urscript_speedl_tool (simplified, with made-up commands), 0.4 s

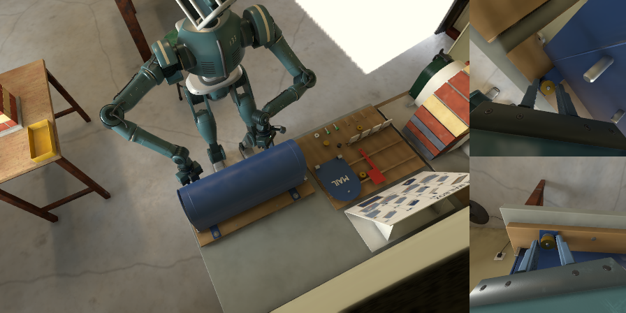R -289 1229 523, 12 96 -27, 75 8 65, 34. L 65 1229 686, 21 92 -33, -45 -21 -87, 34. Base. Camera 2023, -8 87 48, 100 9 0

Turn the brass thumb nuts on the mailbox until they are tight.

right: speedl(in_tool([0.000, 0.001, -0.001, 0.01, 0.01, -0.07]), a=5)
right: rq_move(200)
left: speedl(in_tool([0.002, 0.000, -0.001, 0.00, 0.01, -0.06]), a=5)
left: rq_move(200)
set_base([0.000, 0.000, 0.000])
